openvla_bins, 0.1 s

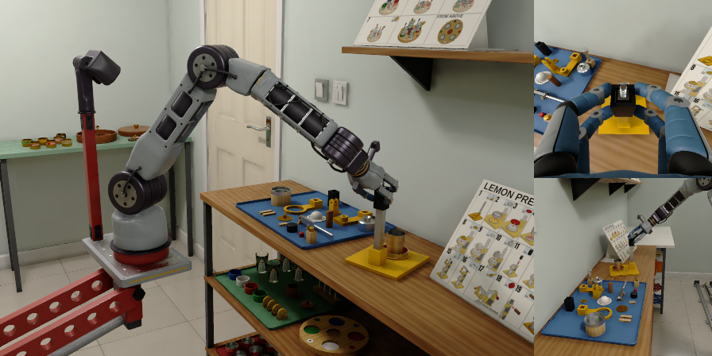R 309 41 1413, 53 45 72, 74 18 -65, 25, tips 19 -20 146, 18 21 146, -18 21 146, -18 -20 146. Base. Camera 1449, 1 -96 -26

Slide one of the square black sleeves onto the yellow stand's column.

128 140 131 128 128 128 21 128 128 128 128 128 128 128 128 128 128 128 128 128 128 128
